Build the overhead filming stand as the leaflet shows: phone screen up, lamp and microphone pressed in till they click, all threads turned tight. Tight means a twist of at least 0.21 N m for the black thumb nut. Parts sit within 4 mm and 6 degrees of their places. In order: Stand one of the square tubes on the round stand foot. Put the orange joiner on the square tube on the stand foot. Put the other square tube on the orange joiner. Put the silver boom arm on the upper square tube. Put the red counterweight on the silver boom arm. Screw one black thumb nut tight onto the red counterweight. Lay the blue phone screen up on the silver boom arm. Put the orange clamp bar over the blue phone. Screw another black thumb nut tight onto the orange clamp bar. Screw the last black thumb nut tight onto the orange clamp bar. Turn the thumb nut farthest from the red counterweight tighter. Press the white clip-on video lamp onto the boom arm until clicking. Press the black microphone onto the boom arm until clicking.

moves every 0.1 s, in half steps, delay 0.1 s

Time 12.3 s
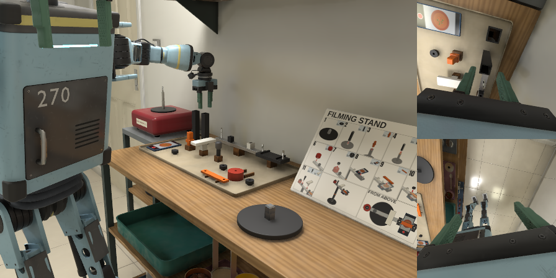C516 R450505396500600500452500412110e393486358 L498582661500600500579500562044e429517626

L501530498
L500528500
L501528498
L501528498
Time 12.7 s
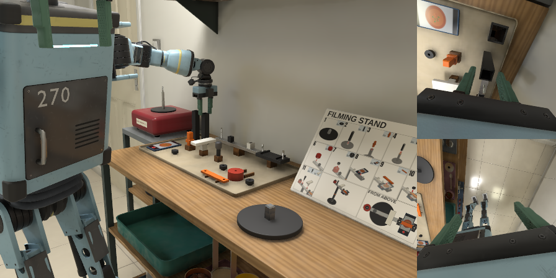C516 R450505396500600500452500412110e393486358 L499589660500600500578500562044e430519626

L500528500
L499530502
L500526500
L500516500
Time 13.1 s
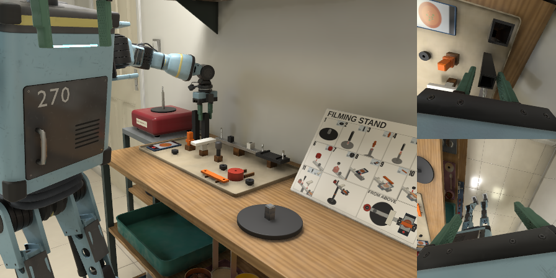C516 R450505396500600500452500412110e393486358 L499595660500600500578500562044e431521626

hold
hold
hold
L500500500500500500460
L500500500500500500460
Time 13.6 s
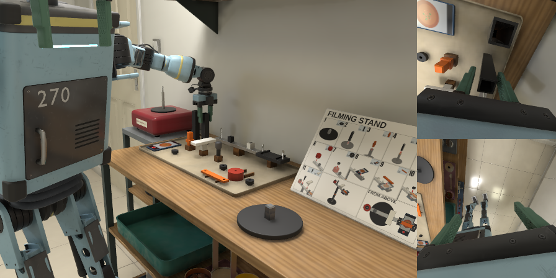C516 R450505396500600500452500412110e393486358 L499597660500600500578500562044e432521626

L500500500500500500460
hold
hold
hold
L500488500
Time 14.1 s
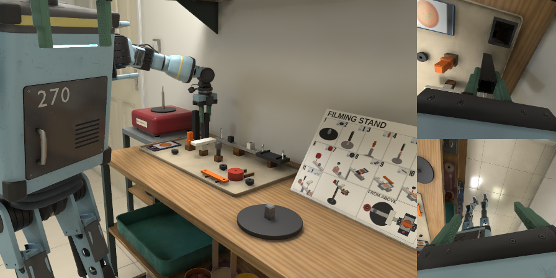C516 R450505396500600500452500412110e393486358 L499597660500600500578500562026e432521626

L500466500
L500450500500502500500
L498446499500506500500e487490502
L503446488499514502500e488492500
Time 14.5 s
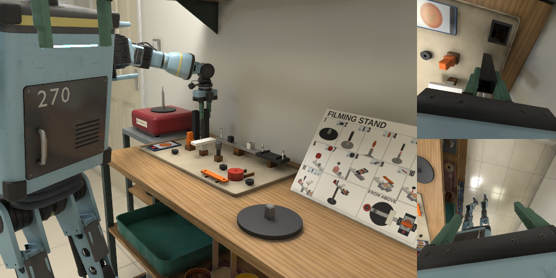C516 R450505396500600500452500412110e393486358 L499591660501600500579500562026e430519626

L508448466499526502500
L514454444500532500500
L518458420500532500500
L522464406500532500500
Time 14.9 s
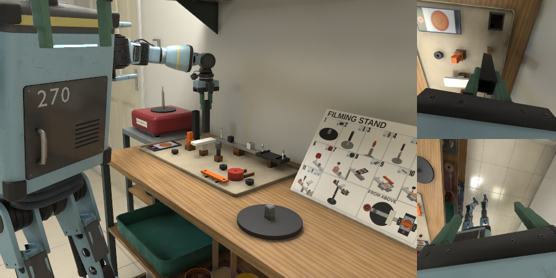C516 R450505396500600500452500412110e393486358 L500580654500600500588500548026e427517627

L522470402500530500500
L521476399500526500500e504500500
L522480397497524501500
L524484398497522501500
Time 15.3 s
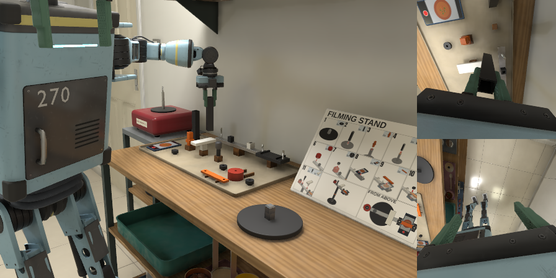C516 R450505396500600500452500412110e393485358 L505573630500600501597500525026e427515627

L525486397500522500500
L525488397500522500500
L525490397500522500500e544502496
L525492397498520499500e550506494
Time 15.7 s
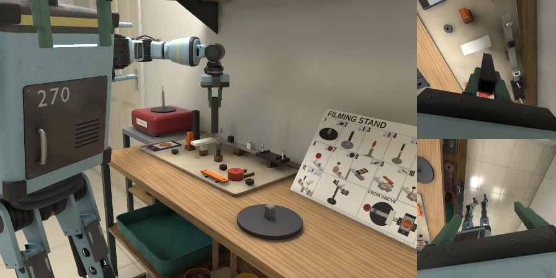C516 R450505396500600500452500412110e393485358 L509571610500600500599500511026e433514626

L525492397498520499500e556502491
L525492397500520500500e562496489
L525496397499522502500e569496484
L527496398498522499500e576496477
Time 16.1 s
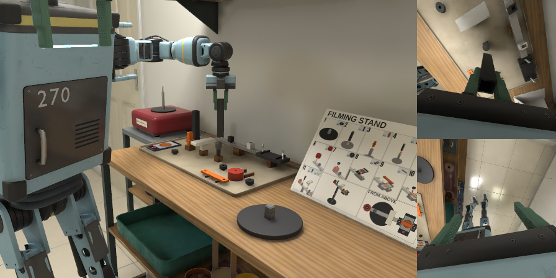C516 R450505396500600500452500412110e393486358 L514569588500600500600500496026e445514624

L525498397500520500500e579496472
L527498398500520500500
L527500398500522500500
L529500399498522499500
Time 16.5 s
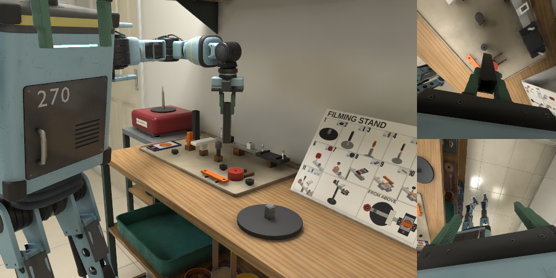C516 R450505396500600500452500412110e393486358 L519569566500600500598500480026e462513618

L529502399498522499500
L530502397500522500500
L530504397500524500500
L531506398500524500500e574494427
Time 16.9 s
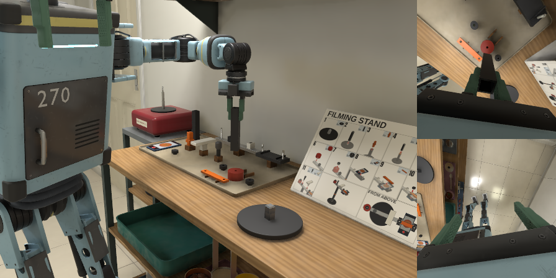C516 R450505396500600500452500412110e393486358 L525569544500600500593500464026e480513607

L532508401498524499500e567492423
L532506401498524499500
L532510401500526500500
L535512400501528498500
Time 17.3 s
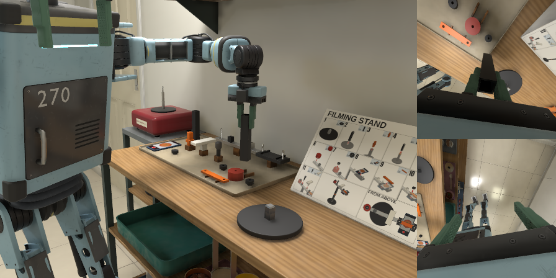C516 R450505396500600500452500412110e393485358 L532571522500600500585500448026e495512590

L537512401501528498500
L536514403498530499500
L536516403498532499500
L536518405500532500500e525504401
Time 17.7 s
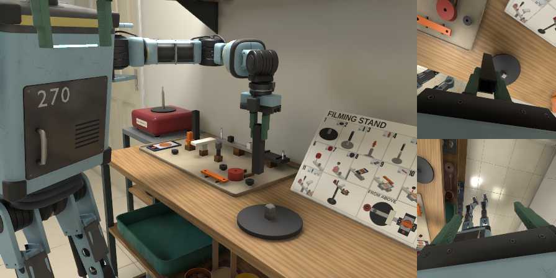C516 R450505396500600500452500412110e393485358 L539574500500600500572500431026e505514570

L535518412500530500500
L531518423499528497500
L524518435499524497500
L516512456498516499500
